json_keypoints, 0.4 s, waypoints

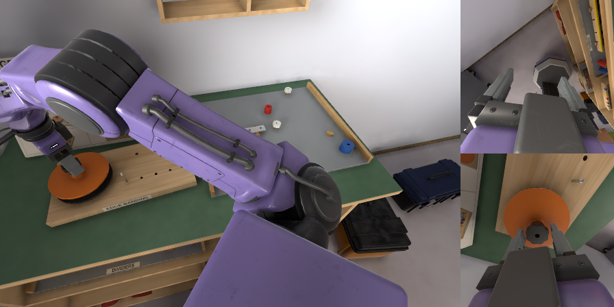R 625 -174 913, 0 0 -100, -99 17 0, 54. L 428 277 950, 0 0 -100, 0 -100 0, 94. Base. Head -62 51. Camera 86 -67 1384, 30 -56 -77, -88 -47 0
{"right": {"points": [624.9, -174.1, 1032.6, 661.6, -180.3, 912.6, 588.1, -167.9, 912.6]}, "left": {"points": [428.4, 277.4, 1070.1, 428.3, 220.4, 950.1, 428.4, 334.4, 950.1]}, "base": [0.0, 0.0, 0.000], "head": [-1.084, 0.886]}

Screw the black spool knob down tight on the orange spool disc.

{"right": {"points": [623.9, -175.6, 1031.6, 649.7, -145.3, 911.6, 597.9, -205.5, 911.6]}, "left": {"points": [427.9, 277.0, 1070.3, 428.0, 220.0, 950.3, 428.0, 334.0, 950.3]}, "base": [0.1, 0.0, 0.000]}
